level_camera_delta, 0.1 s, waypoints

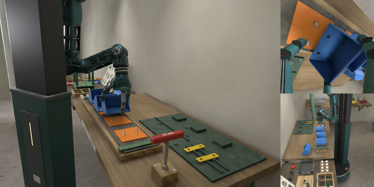R -99 275 844, -15 94 31, -42 -34 84, 129, tips 0 -62 157, 68 39 154, -68 39 154. Base. Camera 1242, 1 26 97, 100 -4 0

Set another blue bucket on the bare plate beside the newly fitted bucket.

R503499482500500500486t500500500i479487505m522487505 B500500500
